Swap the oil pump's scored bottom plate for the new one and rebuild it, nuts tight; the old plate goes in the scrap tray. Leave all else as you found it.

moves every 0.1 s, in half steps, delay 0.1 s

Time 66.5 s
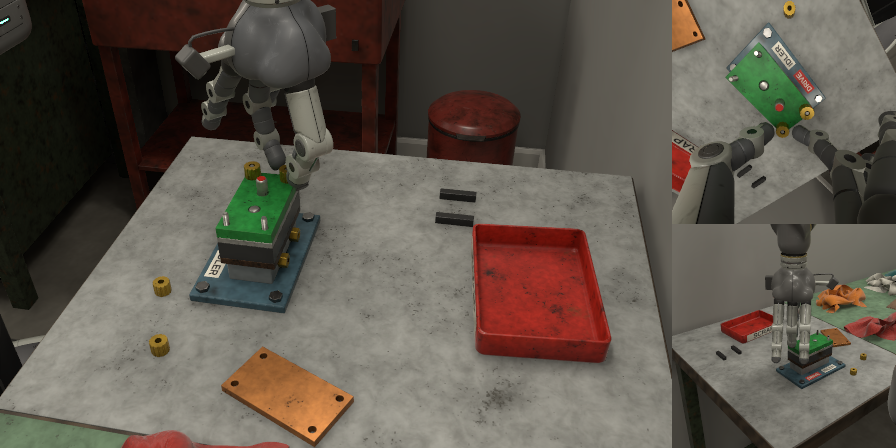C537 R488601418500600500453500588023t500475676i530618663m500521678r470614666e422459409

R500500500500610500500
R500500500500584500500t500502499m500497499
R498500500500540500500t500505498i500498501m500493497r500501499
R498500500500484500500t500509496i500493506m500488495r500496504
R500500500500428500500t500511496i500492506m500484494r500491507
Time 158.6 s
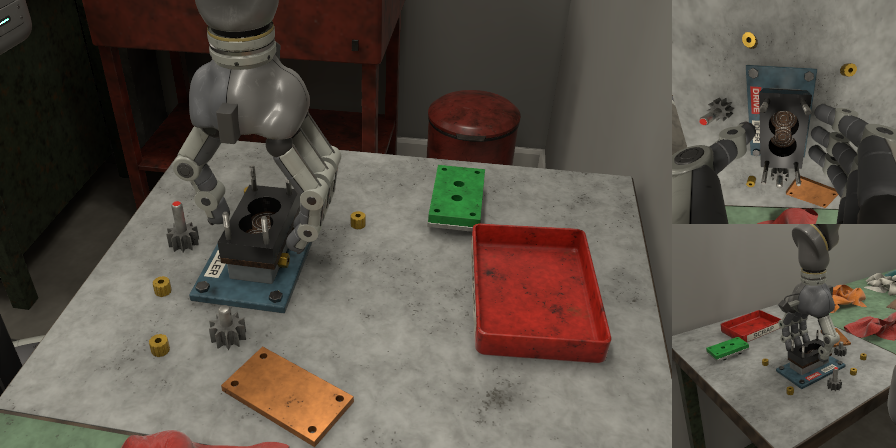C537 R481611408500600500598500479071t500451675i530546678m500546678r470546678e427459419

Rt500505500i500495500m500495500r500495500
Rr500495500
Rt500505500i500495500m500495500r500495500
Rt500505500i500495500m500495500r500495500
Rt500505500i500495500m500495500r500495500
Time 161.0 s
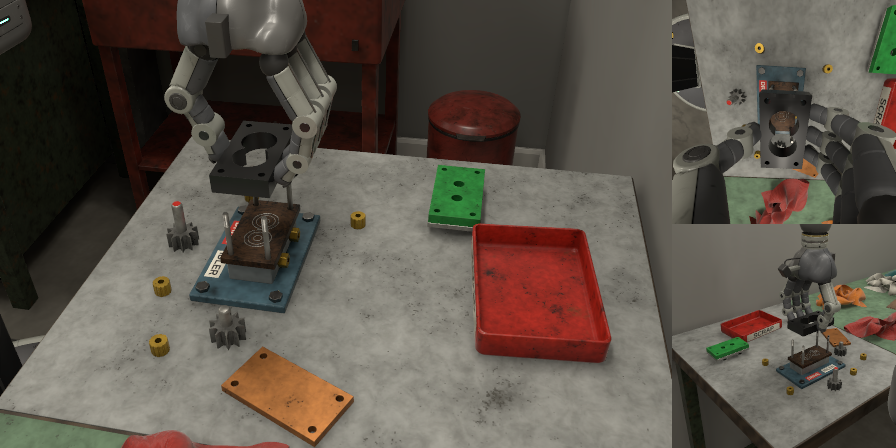C537 R482589408501600500598499480052t500461675i530536678m500536678r470536678e414451424

R581514476500482502500
R585536475500482500500
R579550476500482498500
R569564478500484498500
R559572481500488498500
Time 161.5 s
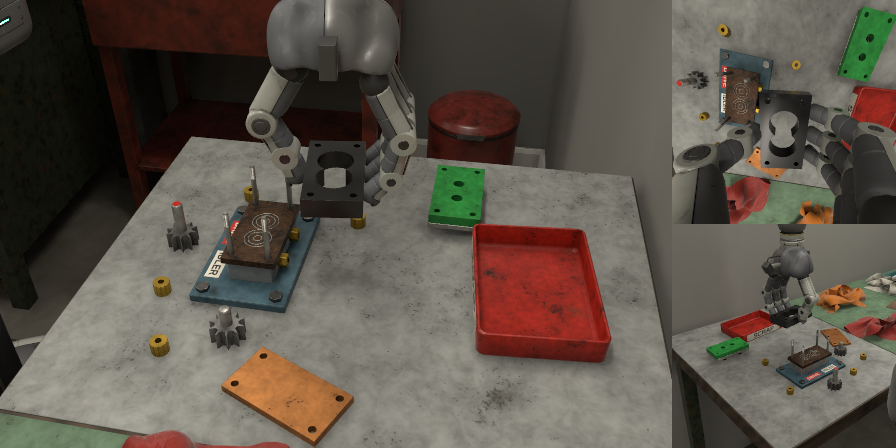C537 R503595402499600500600501496052t500461675i530536678m500536678r470536678e430462417

R544576488500490498500
R529576493500492498500
R514564497
R505548497
R502530500
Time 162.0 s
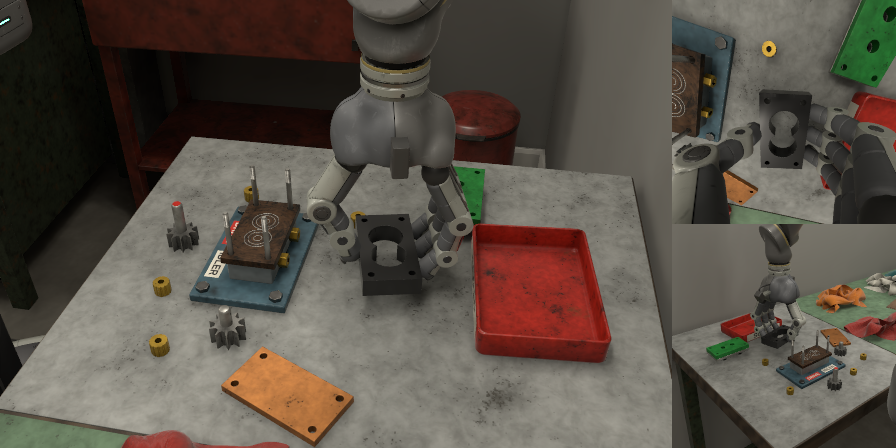C537 R514616399499600500600501504052t500461675i530536678m500536678r470536678e445478412

R500520500t500524493i500487497m500487497r500487497
R500510500t500508498i500496499m500496499r500496499
Rt500499500i500501500m500501500r500501500
Rt500498500i500502500m500502500r500502500
Rt500497500i500503500m500503500r500503500
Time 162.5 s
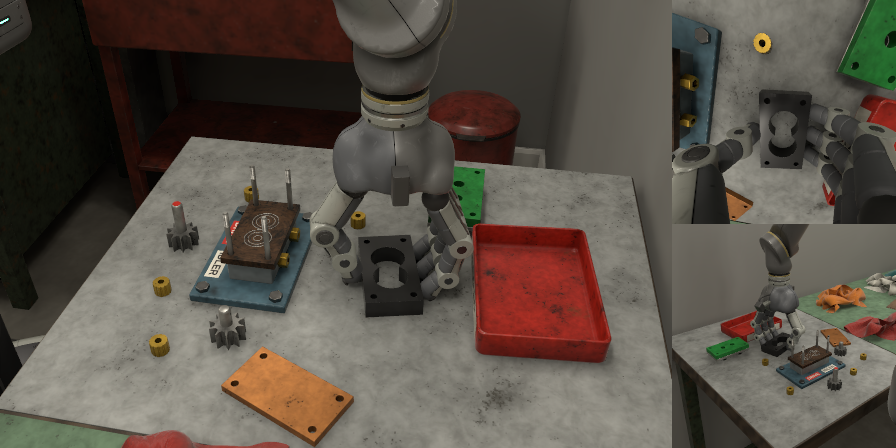C537 R515621398500600500600500504054t500460675i530537678m500537678r470537678e448481411

Rt500497500i500504500m500504500r500504500
Rt500492500i500508500m500508500r500508500
Rt500494500
hold
hold
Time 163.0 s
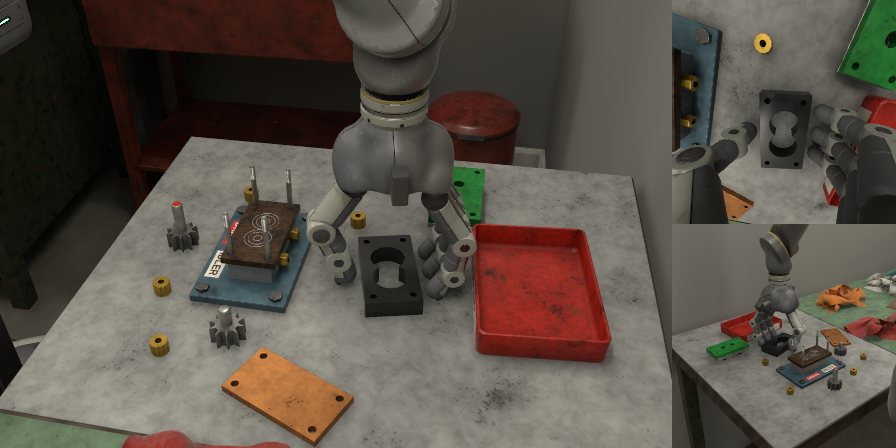C537 R514621398500600500600500504069t500452676i530545678m500545678r470545678e448481411

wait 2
R500492500
R500480500
R498458500
R498436500
R496414501
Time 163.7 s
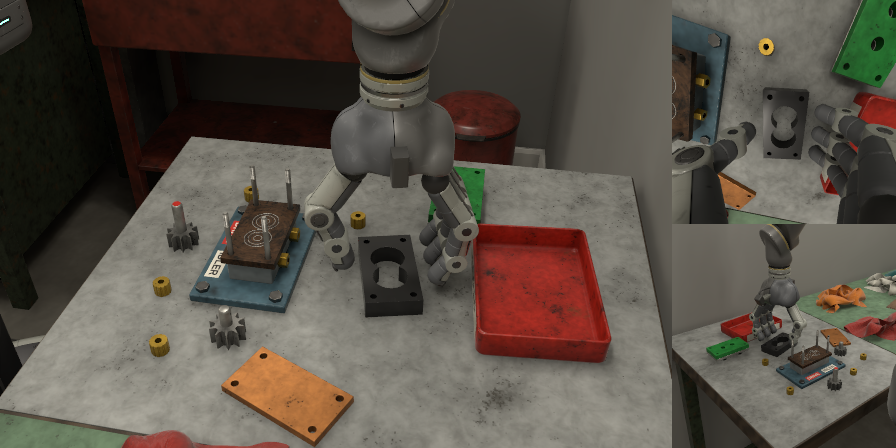C537 R514615398500600500600500504071t500452675i530546678m500546678r470546678e445478412

R492398502500502500500
R487388505
R481382506500504500500
R473382508500506502500
R464388512500508502500
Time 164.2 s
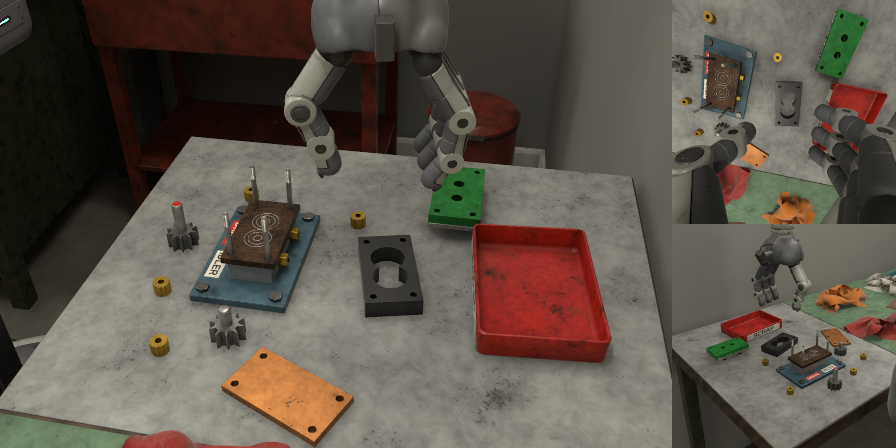C537 R510582400501600500600499501071t500452675i530546678m500546678r470546678e428460418

R450396515500512502500
R435412521500514502500
R417464525500518502500
R412522526500520502500
R429572522500516502500
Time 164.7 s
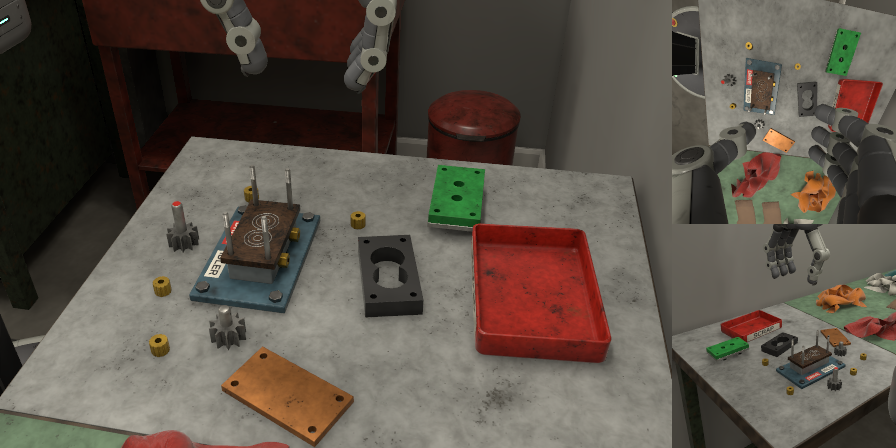C537 R493566405501600500599499488071t500452675i530546678m500546678r470546678e410449425

R450600515500512502500
R467614509500508502500
R479616505500504502500
R486608503500502500500
R493594504
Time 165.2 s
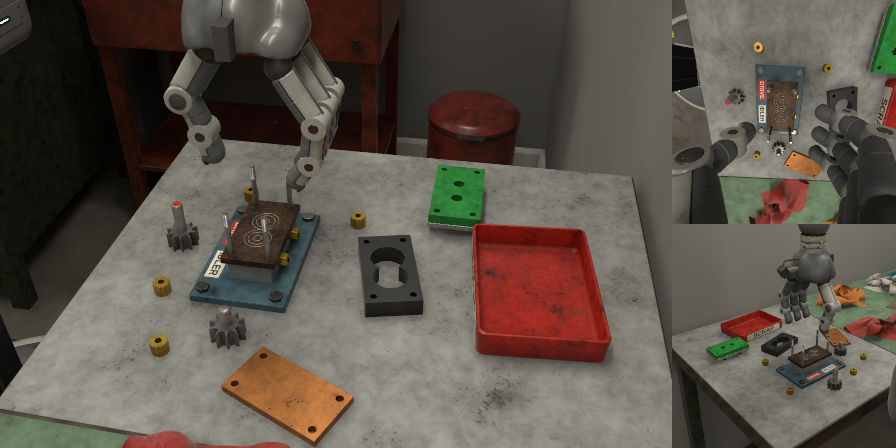C537 R482594408499600500598501479071t500452675i530546678m500546678r470546678e415451423

R495576503
R498558500500502500500
R500544498
R500534500
R500522500
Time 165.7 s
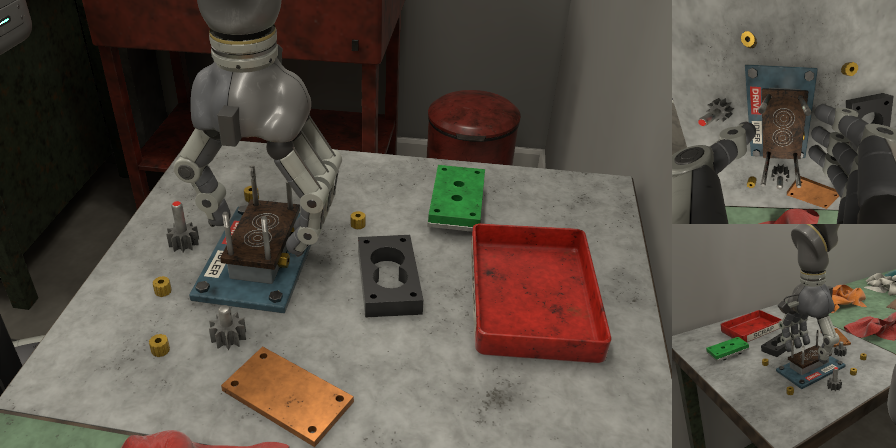C537 R481612408499600500598501478071t500452675i530546678m500546678r470546678e428460420

R500514500t500504500i500496500m500496500r500496500
Rt500505500i500495500m500495500r500495500
R500502500m500495500r500495500
Rt500505500i500495500m500495500r500495500
Rt500505500i500495500m500495500r500495500
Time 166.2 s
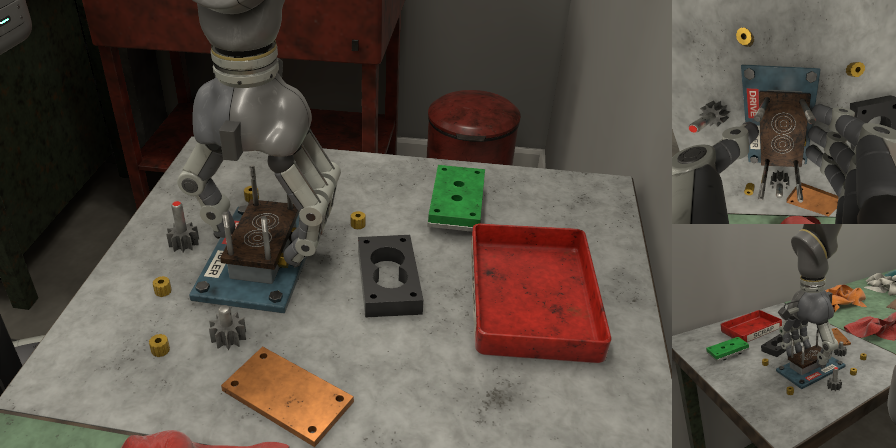C537 R481615408500600500598500478063t500456676i530542678m500542678r470542678e431462419

Ri500495500m500495500r500495500
Rt500505500i500495500m500495500r500495500
Rt500499500i500495500m500495500r500499500
Rt500505500i500498500m500498500r500498500
Rt500518496i500493498m500493498r500492498
Rt500529492i500488497m500487497r500486497
Rt500531490i500485496m500485496r500484496
Rt500532490i500483496m500483496r500482496
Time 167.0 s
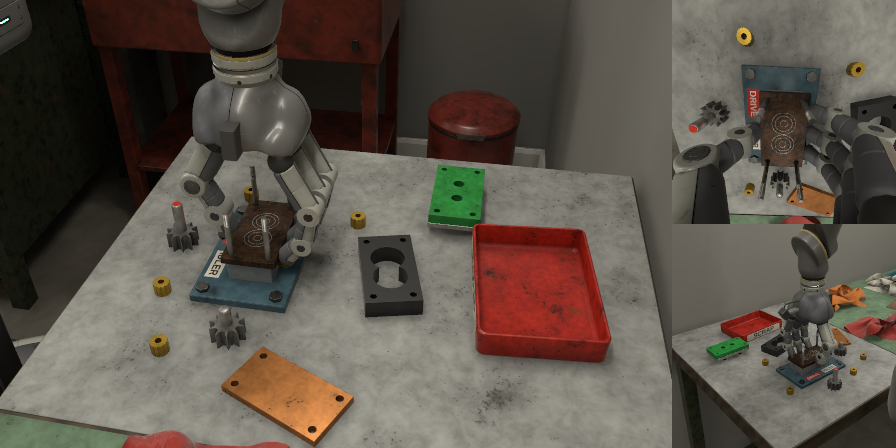C537 R481615408500600500598500478052t500461675i530536678m500536678r470536678e431462419

Rt500531490
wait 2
R500488500
R500478500
R498464500
R498450500
R500434500
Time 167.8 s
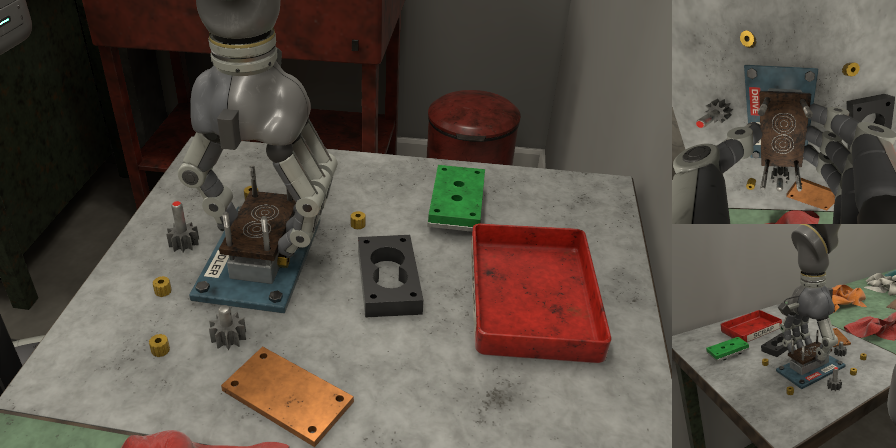C537 R481611408500600500598500478052t500461675i530536678m500536678r470536678e428459420

R500428500
R500434500500500500500
R504444499500496500500
R521458493500484500500
R544472488500470500500
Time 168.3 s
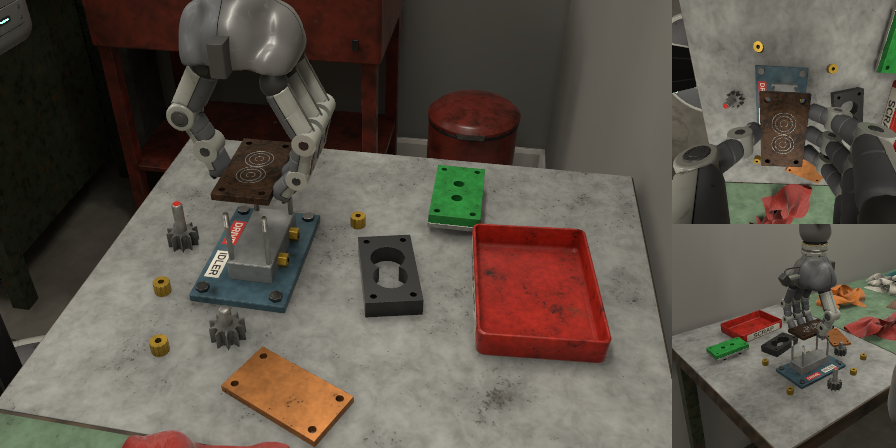C537 R481594408500600500598500479052t500461675i530536678m500536678r470536678e416452423

R568488483500456502500
R585500479500444502500e550536460
R593510477500436500500
R596514472500434498500
R597518474500434498500
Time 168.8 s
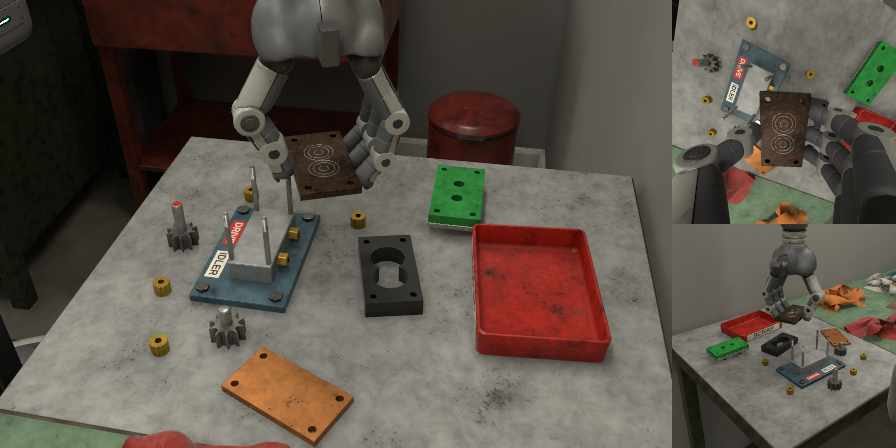C537 R500592403499600500597501525052t500461675i530536678m500536678r470536678e426459416

R595522476500434498500
R593526477500434498500
R593526475500436498500
R593530477500436498500
R591534477500438498500
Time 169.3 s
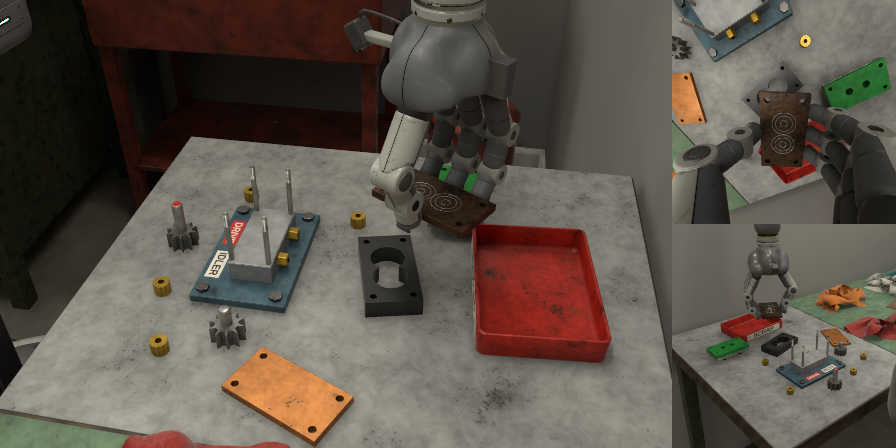C537 R527599397499600500563501578052t500461675i530536678m500536678r470536678e444478406

R582536480500444498500
R570534482500452498500
R552534486500464498500
R533532493499476496500
R516522496
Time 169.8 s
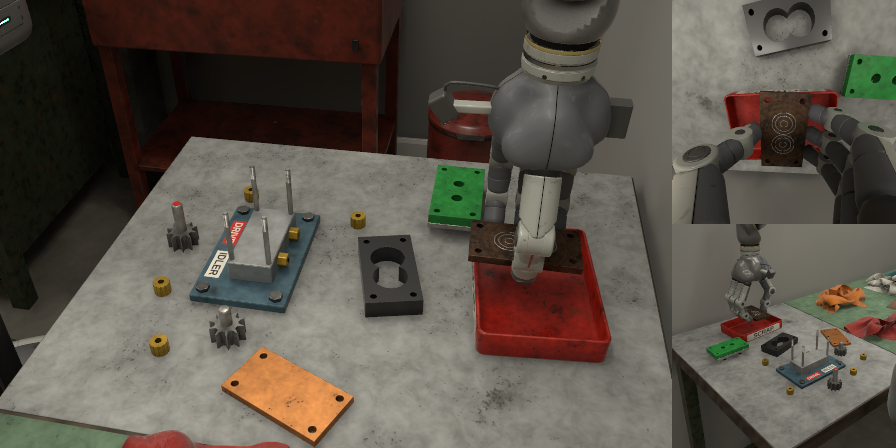C537 R548609391498600500518500598052t500461675i530536678m500536678r470536678e458503403

R504510499500498498500
R500502500
hold
hold
hold
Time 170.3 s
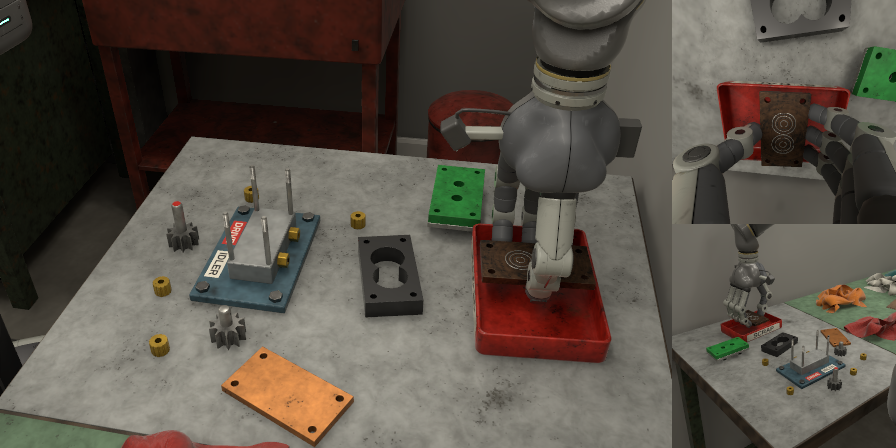C537 R550614391500600500513500599052t500461675i530536678m500536678r470536678e459507403

hold
R502500500
R502504498
R500514498
R500520500500500498500
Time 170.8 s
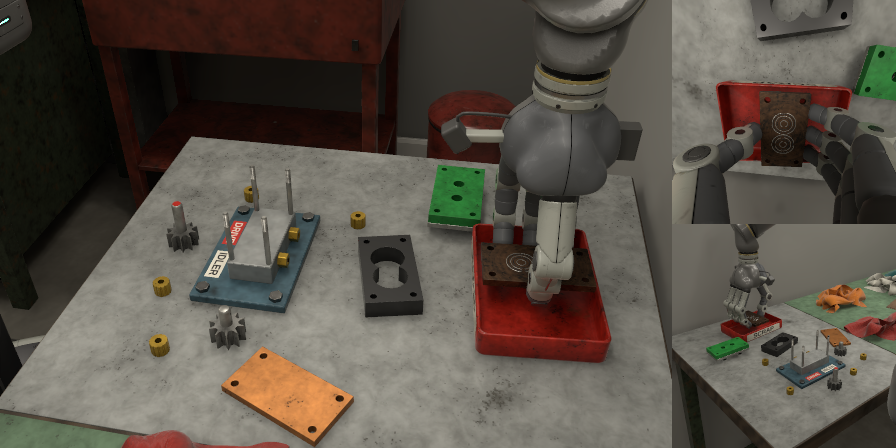C537 R550615391500600500513500599052t500461675i530536678m500536678r470536678e459508403

R500520500
R500516500
R498510500
R498508500t500524493i500487497m500487497r500487497
Rt500508498i500496499m500496499r500495499
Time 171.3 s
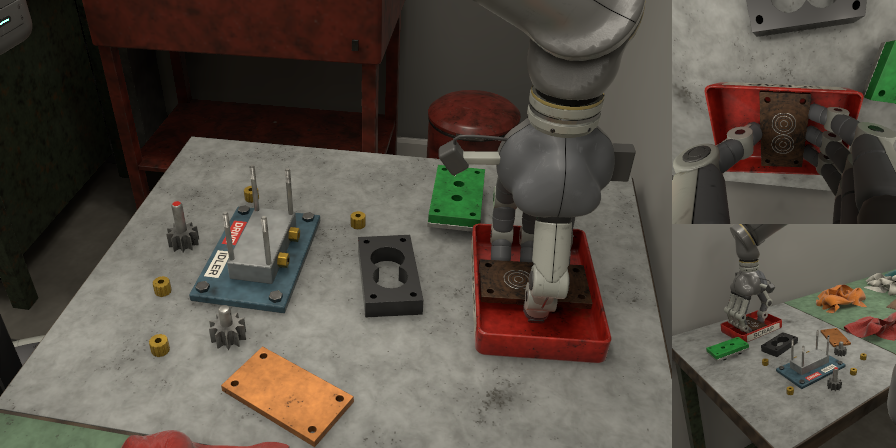C537 R550620391500600500513500599052t500461675i530536678m500536678r470536678e460511402

Rt500499500i500501500m500501500r500501500
Rt500498500i500502500m500502500r500502500
R500498500t500497500i500503500m500503500r500503500
Ri500504500m500504500r500504500
hold
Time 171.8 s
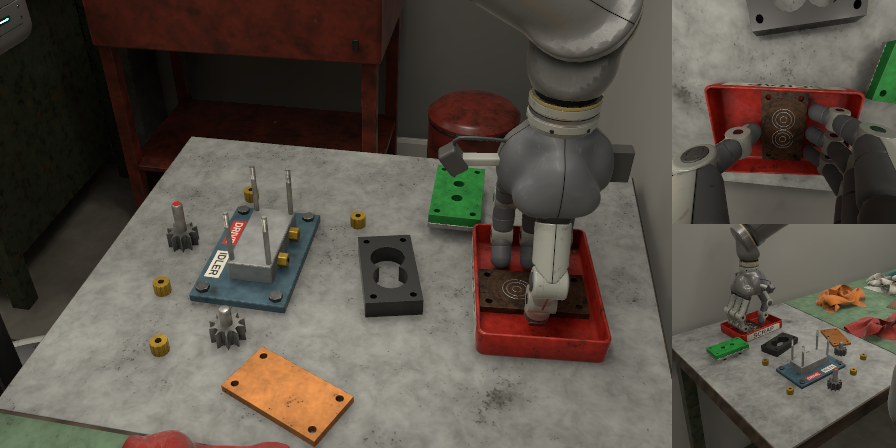C537 R550620391501600500513500599057t500458676i530539678m500539678r470539678e460511402

Rt500498500
Ri500502500
Rm500501500r500501500
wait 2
R500488500t500505500i500496500m500495500r500495500
R500474500
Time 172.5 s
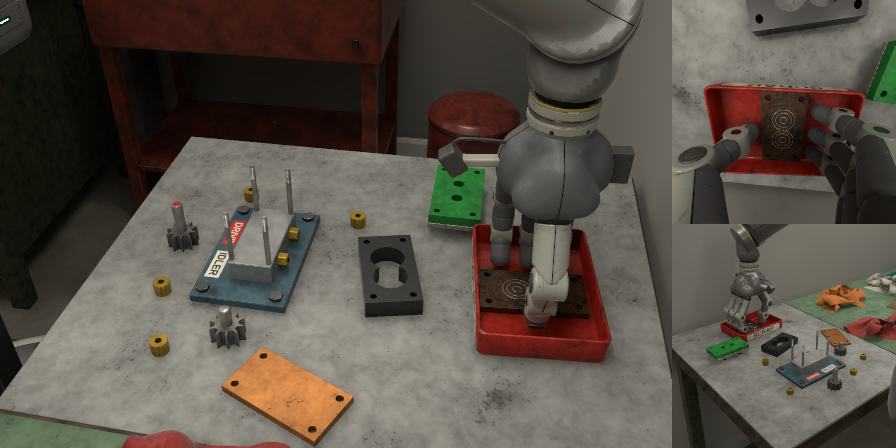C537 R550620391501600500513500599062t500456675i530542678m500541678r470542678e460511402

R500462500i500495500m500495500r500495500
R496458499t500504500i500496500m500495500r500495500
R479458490500504500500t500504500i500495500m500495500r500495500
R459464481500510502500t500504500i500496500
R433474468502516502500t500507499m500497500r500497500
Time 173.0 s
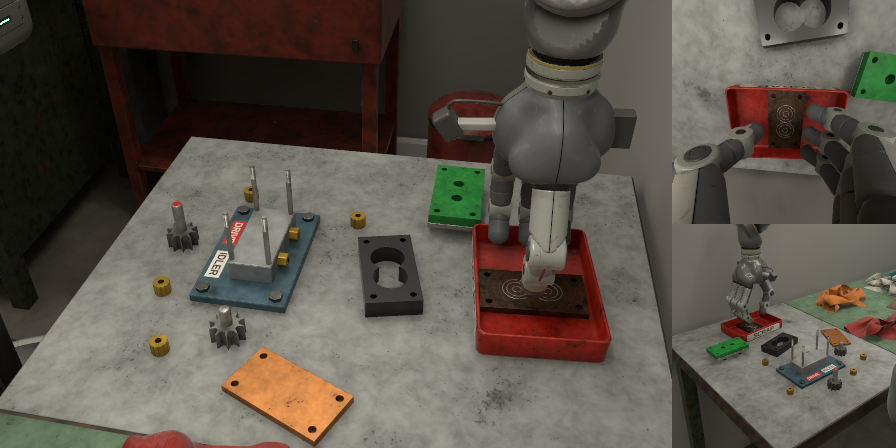C537 R547610389501600499515500599048t500462676i530535678m500533678r470534678e457503402

R415486460502520500500t500502500i500498500m500499500r500499500
R401492453502522500500t500508498i500496499m500496499r500496499
R397496452502524502500t500499500i500499500m500501500r500501500
R394502450500524502500t500498501
R394504450500524502500
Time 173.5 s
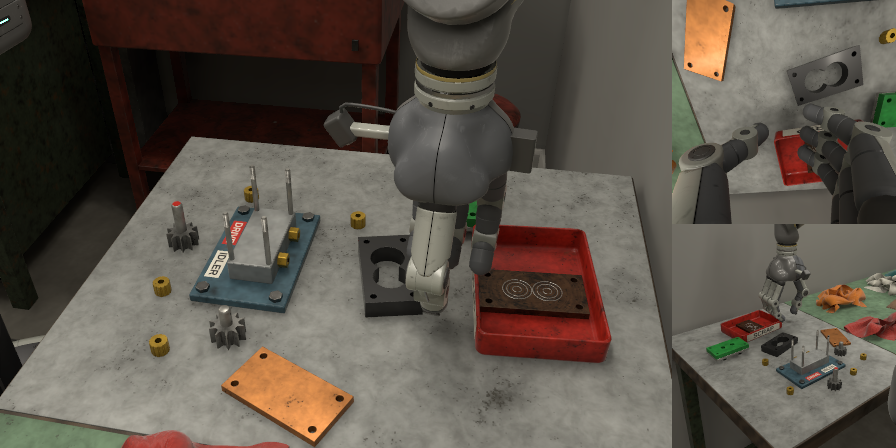C537 R522607377501600501535499594040t500468675i530532677m500531678r470531678e442485394

R399504451502524502500
R404506454502524502500
R417508459500520502500
R431506468500516500500
R449504475500512500500
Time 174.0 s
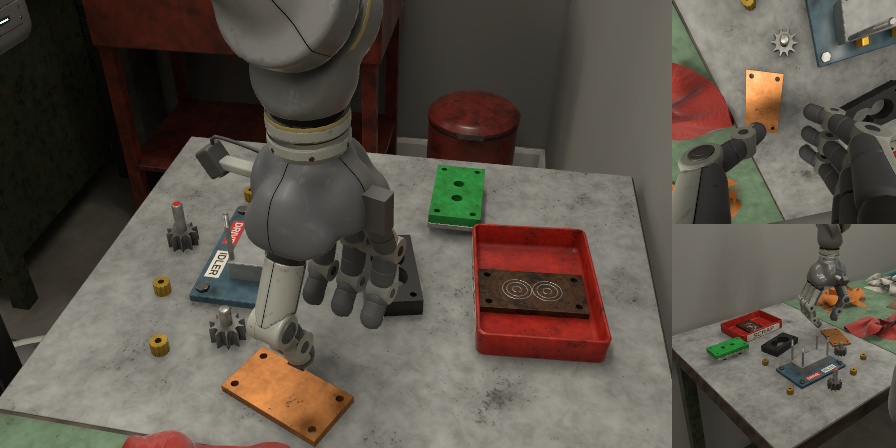C537 R496609364501600501555499584044t500465676i530532678m500532678r470533678e427473389

R463504482500508502500
R482502492
hold
hold
R502522500
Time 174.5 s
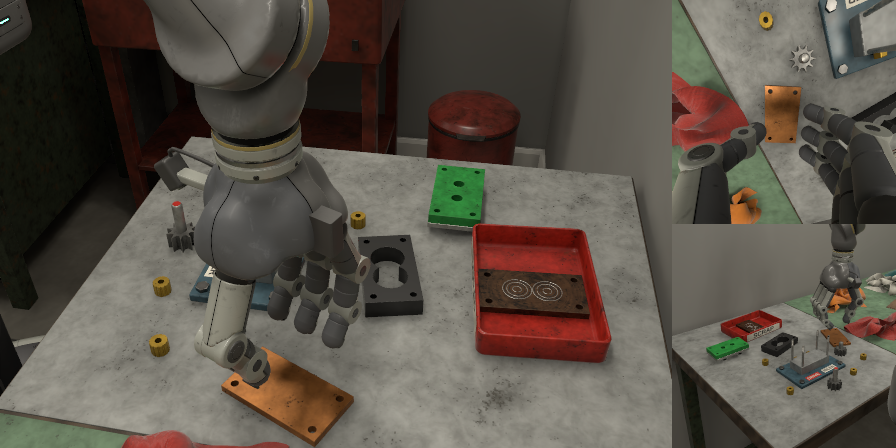C537 R489609361501600501559498581044t500465676i530532678m500532678r470533678e423471387

R502544498
R502546498
R500536498
R500524500
R500516502
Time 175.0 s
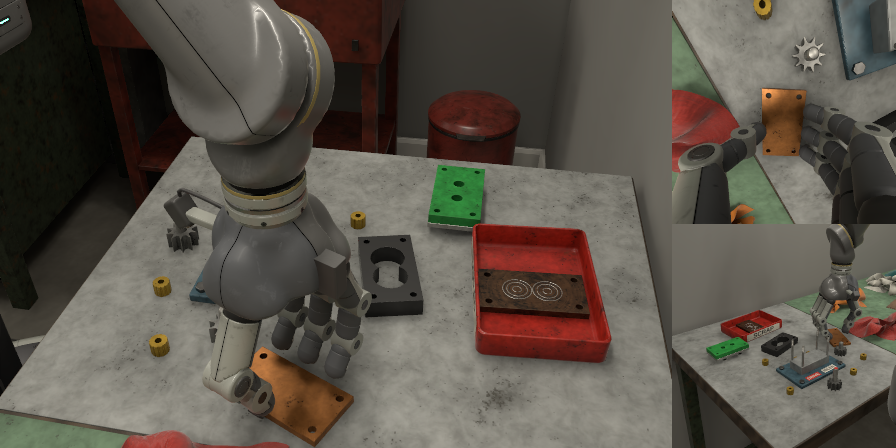C537 R489619361501600501559499581044t500465676i530532678m500532678r470533678e427476385

R500508502
hold
hold
R500502500t500505500i500496500m500496500r500495500
hold
Rt500505500i500496500m500496500
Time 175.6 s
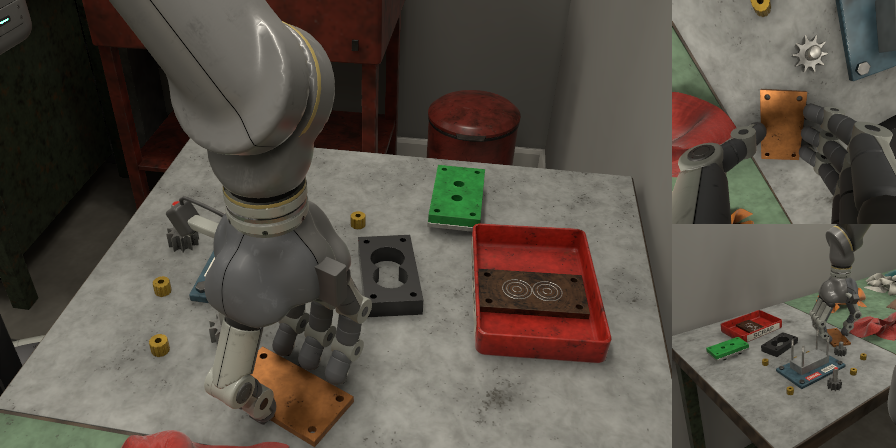C537 R489620361501600501559499581043t500466676i530531678m500532678r470532678e428477384

Rt500506500i500496500m500496500r500495500
Ri500496500m500496500
Rt500506500i500501500m500496500r500501500
Rt500505500m500501500r500501500
Rt500501500i500499500m500499500r500499500
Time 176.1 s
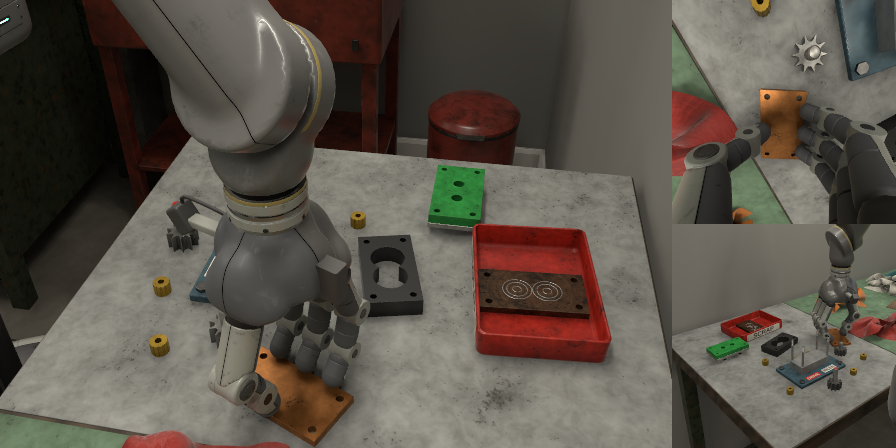C537 R490620361501600501559499581033t500471676i530528678m500527678r470527678e428477385

Rt500511496i500493498m500493498r500493498
Rt500521492i500488497m500487497r500487497
Rt500529487i500484495m500484495r500483495
hold
Rm500484495
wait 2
R500492500
R500478500
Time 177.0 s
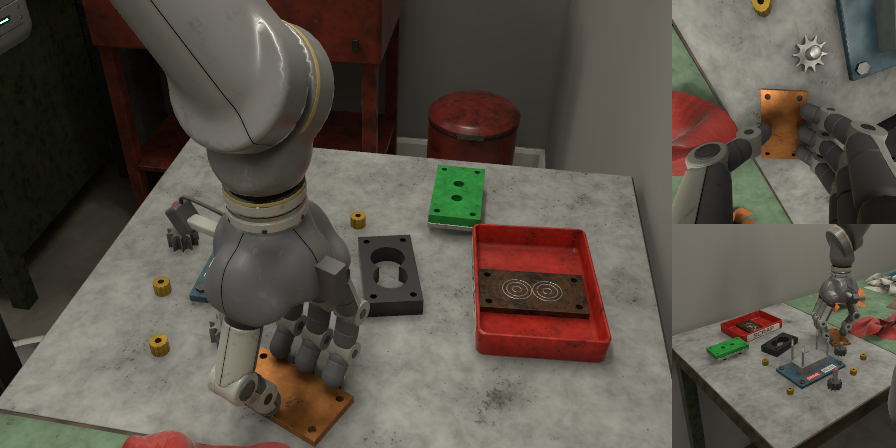C537 R489620361501600501559499581033t500472676i530528678m500528678r470528678e428477384

R500454502500502500500
R498434509500506500500
R496416519500514500500
R495410532500524500500
R491414553500536500500
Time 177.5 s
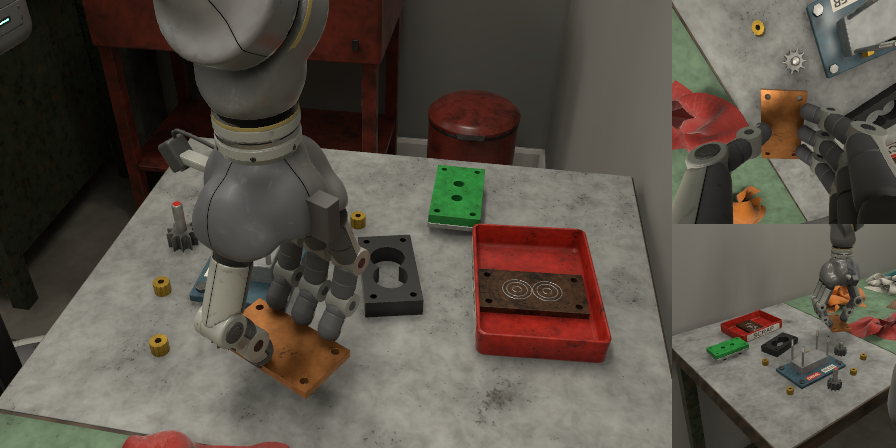C537 R489604364501600501565499576033t500472676i530528678m500528678r470528678e422469390

R489426568500546500500
R487442581500556500500
R485456589500564502500
R485472596500568502500
R483488598502568500500
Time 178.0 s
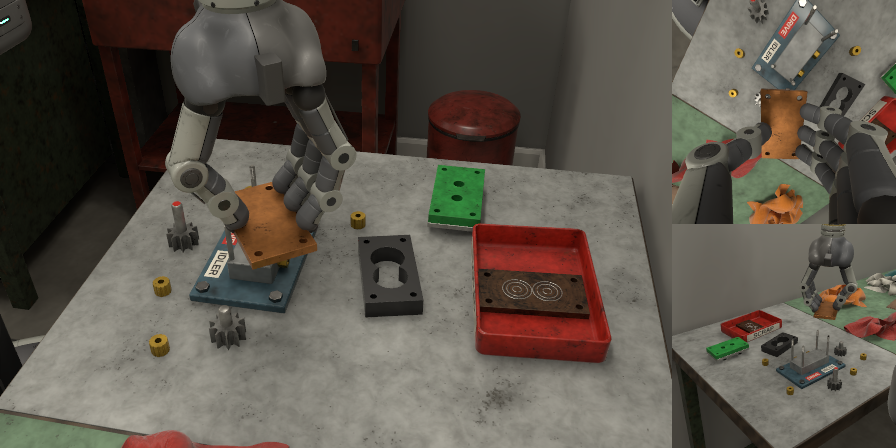C537 R485588385501600500594499534033t500472676i530528678m500528678r470528678e414455408

R484502594502566500500
R486514583500558500500
R491526559500542500500
R494530538502526500500
R496524517502512502500
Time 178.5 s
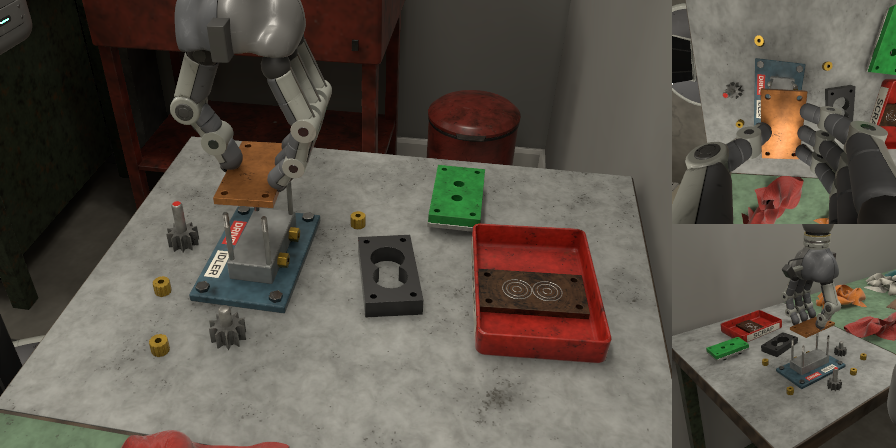C537 R482592407502600499598498482033t500472676i530528678m500528678r470528678e413451421

R499512504
R500504500500500500500
hold
hold
hold
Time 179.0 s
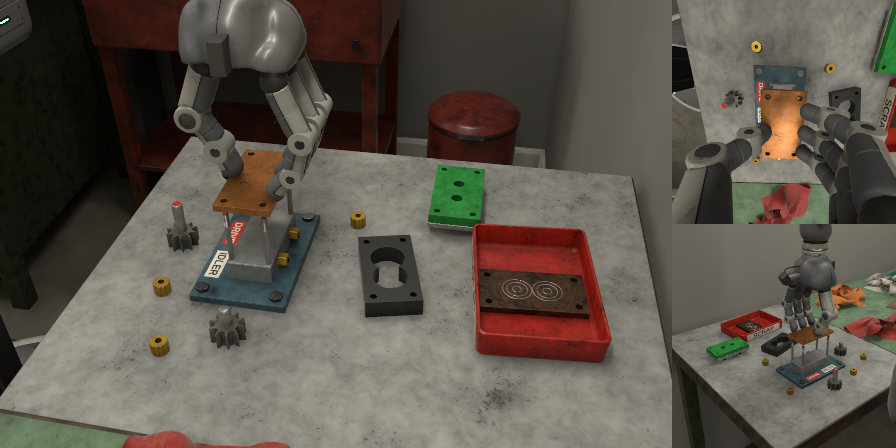C537 R481595408501600499598498479033t500472676i530528678m500528678r470528678e416452421

R500498500
R498502500
R498506500
R500508500
R500508500
R500508500
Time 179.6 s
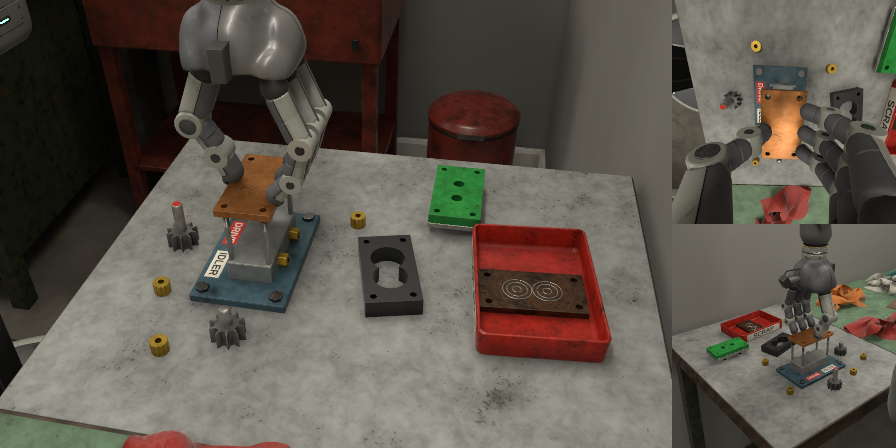C537 R481597408501600500598498479033t500472676i530528678m500528678r470528678e417452421

R498508500
R500508500
R500508500
R500508500
hold
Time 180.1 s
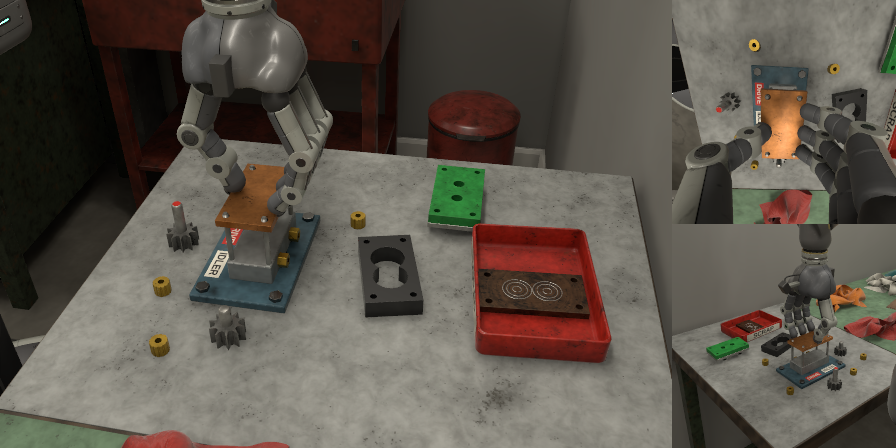C537 R481600408501600500598498479033t500472676i530528678m500528678r470528678e419454420

R500502500
R500502500
R500504500
R498506500
R498508500
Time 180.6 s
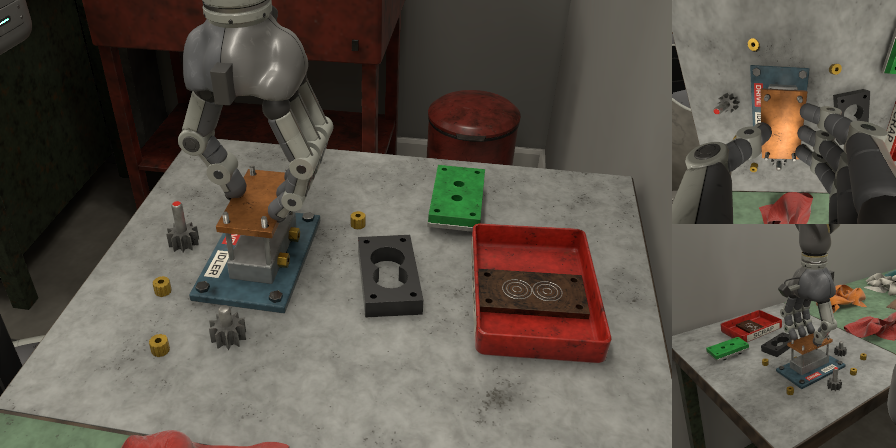C537 R481602408501600500598499479033t500472676i530528678m500528678r470528678e420455420

R500508500
R500508500
R500508500
R500508500
R500508500
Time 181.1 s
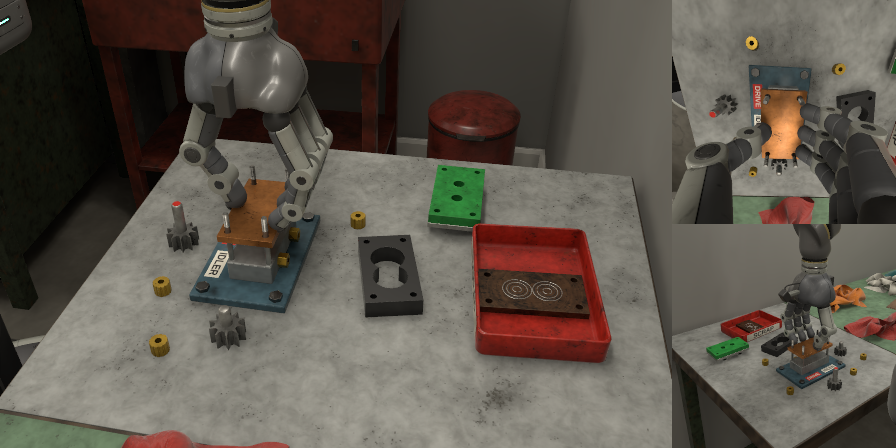C537 R481605408501600500598499479033t500472676i530528678m500528678r470528678e422456419

R500508500
R500508500
R500508500
R500508500
R498508500
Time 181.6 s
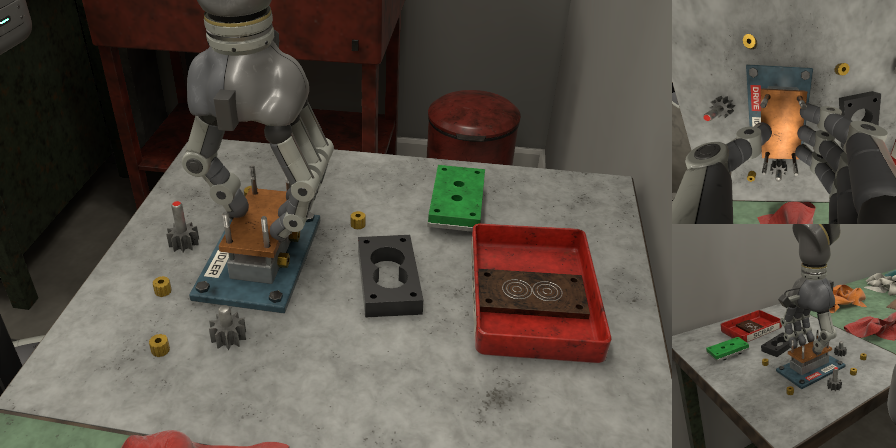C537 R481608408501600500598499479033t500472676i530528678m500528678r470528678e424457419

R498508500
R500508500
R500508500
R500508500
hold
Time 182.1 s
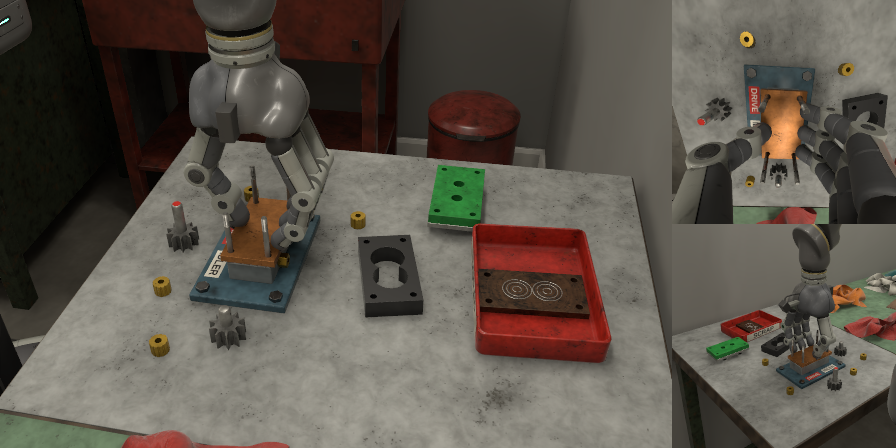C537 R481611408501600500598499479033t500472676i530528678m500528678r470528678e427459418

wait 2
R500500500t500528488
Rt500522491i500488496m500488496r500488496
Rt500507497i500497499m500497498r500497498
Rt500495500i500503500m500504500r500504500
R498500500500500500500t500493500i500505500m500505500r500505500
Rt500492500m500505500r500505500
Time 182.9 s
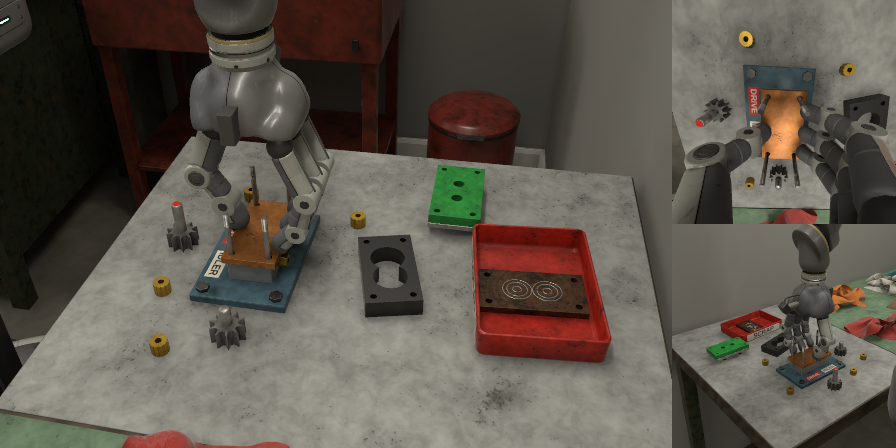C537 R481612408501600499598499479035t500471675i530529678m500529678r470529678e427459418

R500500500
Rt500498500i500501500m500501500r500501500
Rt500496500i500503500m500503500r500503500
R500488500t500489500i500512500m500512500r500512500
R500474500t500487500i500513500m500513500r500513500
R498458500
